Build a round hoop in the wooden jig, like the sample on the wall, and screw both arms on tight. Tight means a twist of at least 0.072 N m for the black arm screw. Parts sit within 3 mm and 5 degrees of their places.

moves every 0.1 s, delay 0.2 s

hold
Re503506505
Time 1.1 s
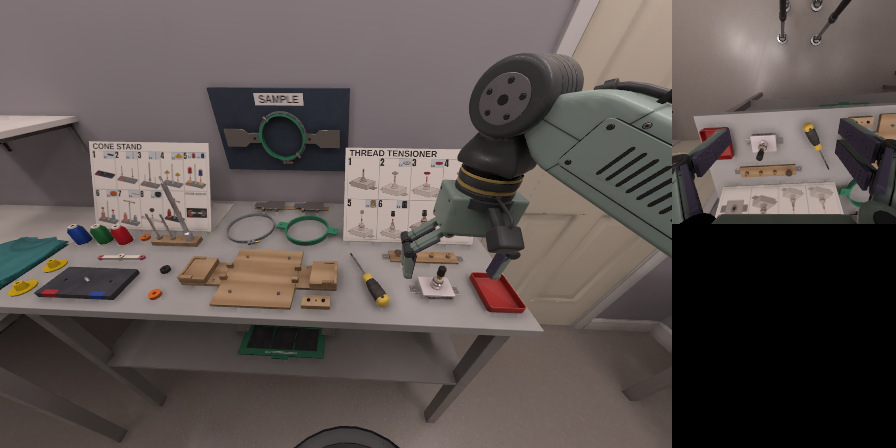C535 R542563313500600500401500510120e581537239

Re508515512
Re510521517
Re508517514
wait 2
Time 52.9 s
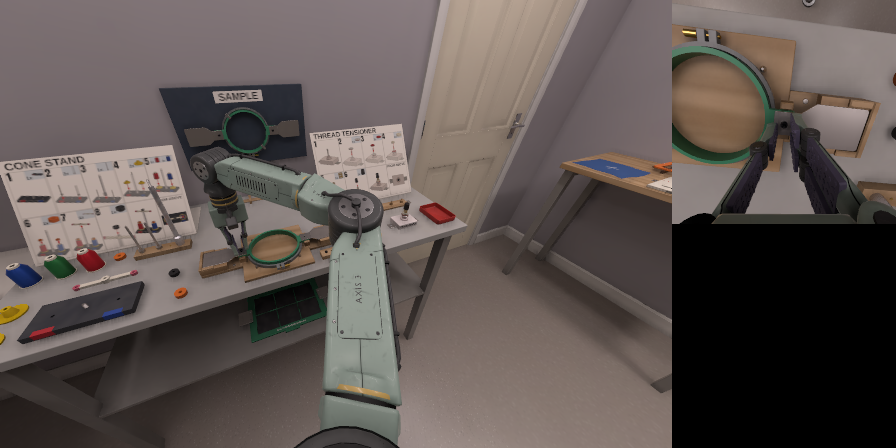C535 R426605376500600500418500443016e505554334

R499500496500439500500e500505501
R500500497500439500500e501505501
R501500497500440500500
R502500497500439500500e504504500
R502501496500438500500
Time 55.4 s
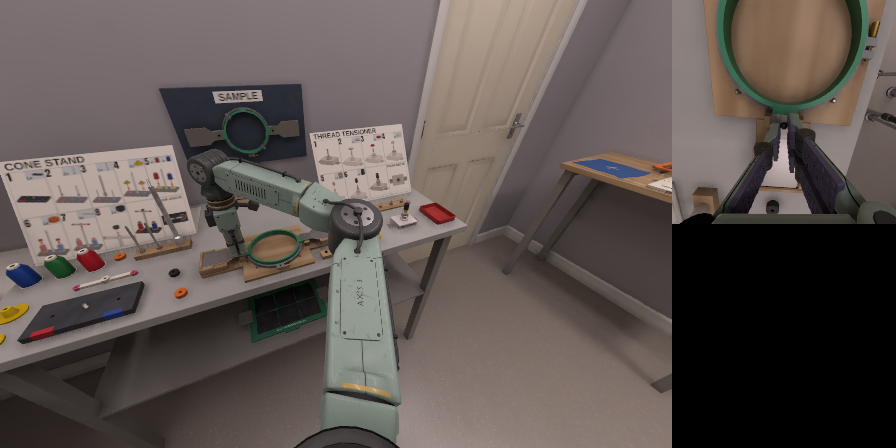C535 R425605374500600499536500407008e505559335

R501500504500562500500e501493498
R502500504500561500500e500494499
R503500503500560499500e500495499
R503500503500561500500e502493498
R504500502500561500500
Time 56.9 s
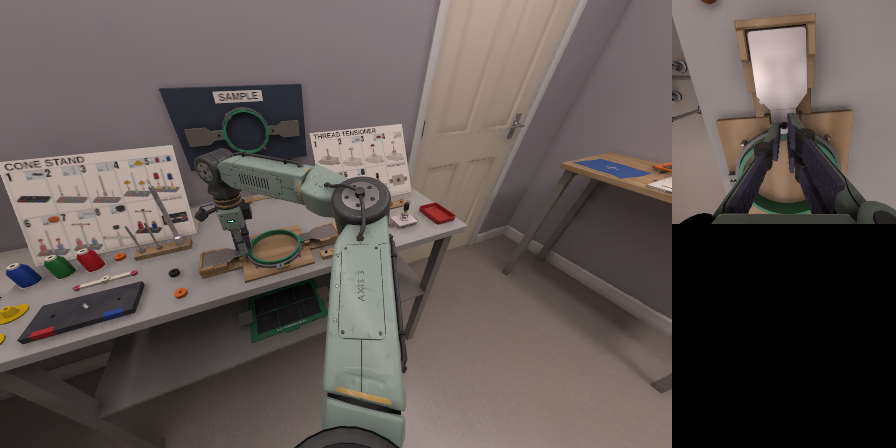C535 R429605375500600500481500598008e508546331

R500500500500502500500
hold
hold
R500500502500476500508
R499500503500451500500e499510504
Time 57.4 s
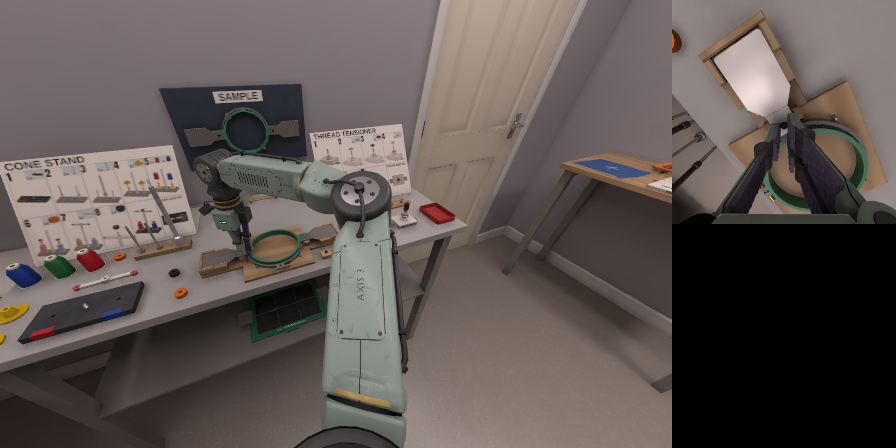C535 R429605374500600500513500599008e508544331

R498500504500440500500
R498500503500438500500e497511504
R498500503500439500500
R497500502500439500500e497509503
R496500502500438500500
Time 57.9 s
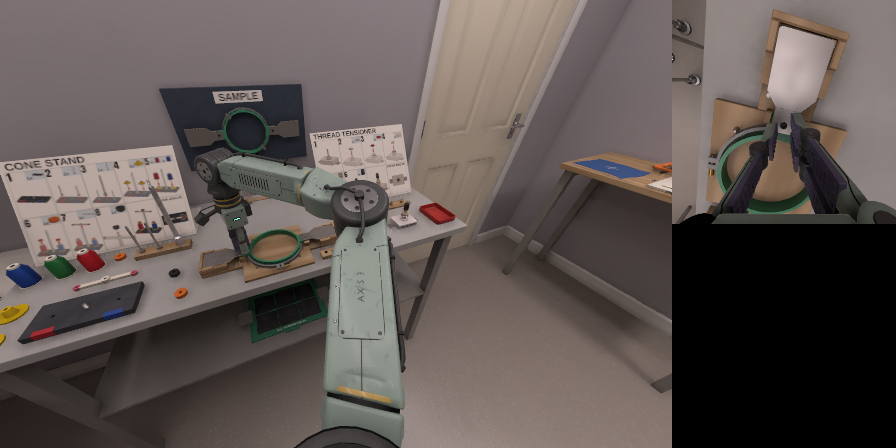C535 R428605376500600500432500573016e507549332

R496501501500438500500e497508502
R497501500500439500500e497507502
R497500499500440500500
R496500498500438500500e499507501
R496500498500439500500e498505501
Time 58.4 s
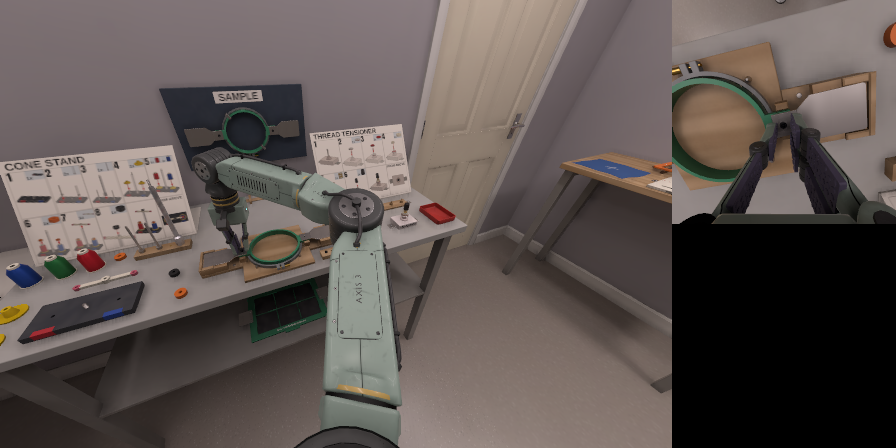C535 R426605376500600500404500472016e506553334

R497500497500440500500e499505501
R499501497500440500500
R500501496500439500500e502507501
R500500497500440500500e502504500
R500500497500440500500
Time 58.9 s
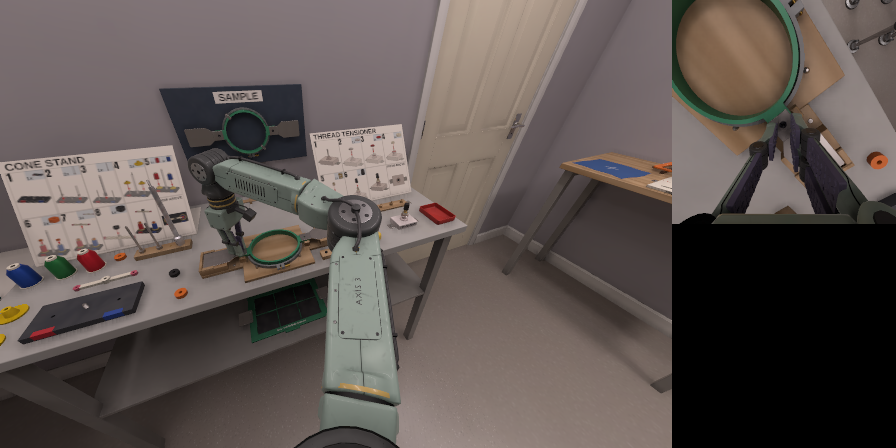C535 R425605375500600500482500402016e505557335

R501500496500439500500e502505501
R502501497500439500500e505504500
R503500498500438500500
R503500498500439500500e503506501
R503501499500440500500e504503500
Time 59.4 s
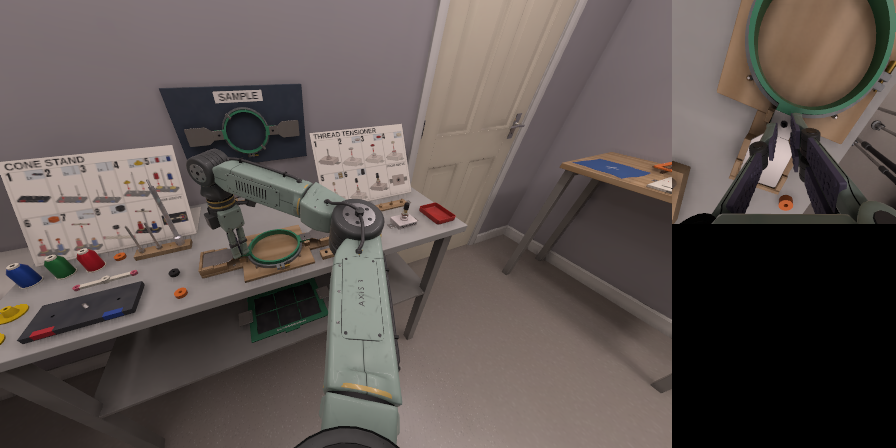C535 R426605373500600500580500440016e506559335

R504500499500439500500
R504500500500439500500e504503500
R504501502500438500500e501503501
R503500503500446500490e502503500
R501501501500488500500
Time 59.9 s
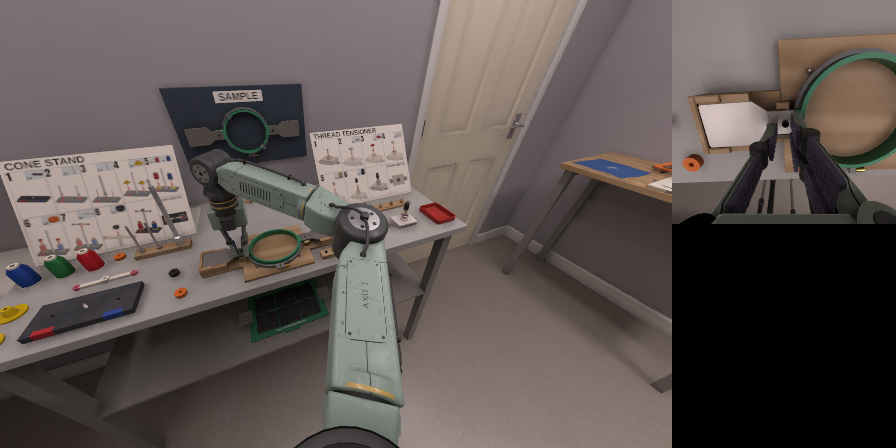C535 R427605373500600500590500543016e508562335

R499501499500533500500e499498500
R497500498500556500500
R496500498500561500500e496494500
R496500500500561500500e496495500
R496500501499561500500e495496500
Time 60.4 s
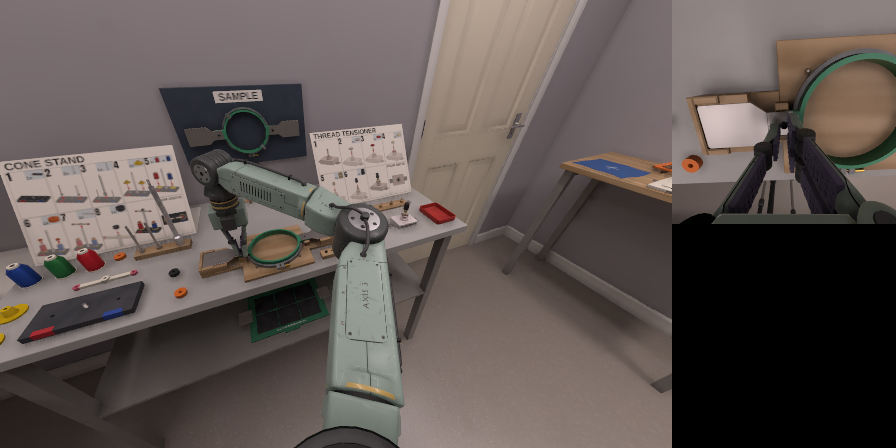C535 R427605373500600500597500522008e508562335

R496500501499561500500e497496499
R497500502500561500500e497494499
R497500502500561500500
R498500503500561500500e498495499
R499500504500562500500
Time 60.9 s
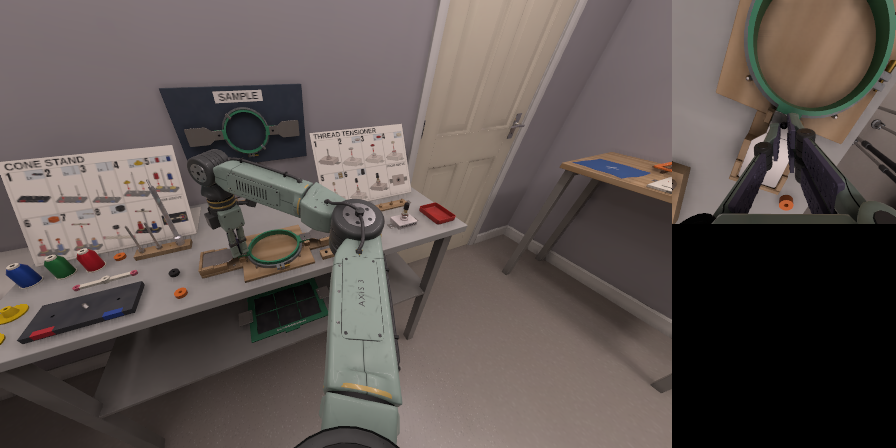C535 R425605373500600500564500423008e506559335

R500500504500560500500e499494499
R500500504500560500500e498493499
R501500504500561500500e499493499
R502500503500561500500e500494499
R503500503500561500500
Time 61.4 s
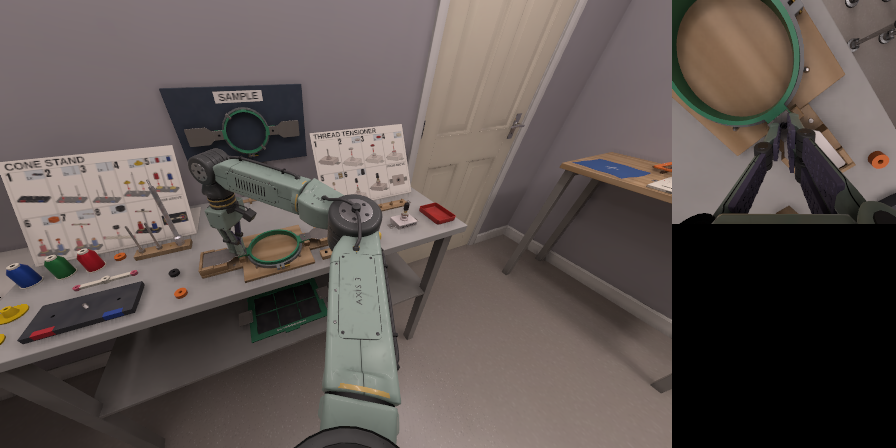C535 R425605375500600500460500408008e505557335

R504500502500562500500e502492498
R504500502500562500500e504491497
R504500501500561500500e503492498
R504500500500560500500e503493498
R504500499500561500500e504491497
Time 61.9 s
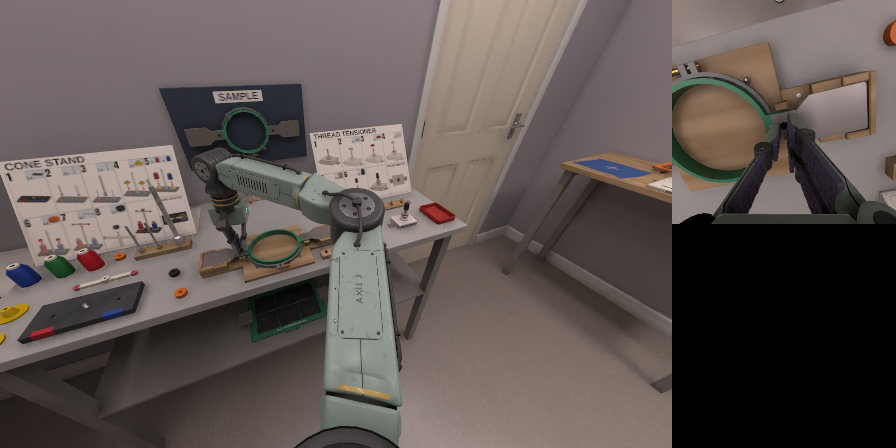C535 R427605376500600500400500495008e506553334

R503500498500562500500e503490497
R503500497500561500500
R502500497500561500500e503490496
R502500496499562500500
R501500497499553500508e500489496
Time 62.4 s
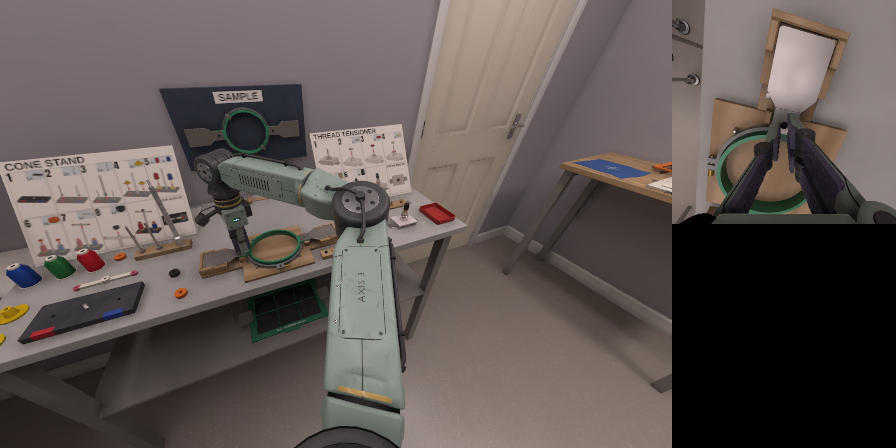C535 R428605375500600500460500591008e508548332

R500500499500513500500
R499500502500467500500
R499500503500443500500e499511504
R498501504500439500500
R497500503500439500500e497509503
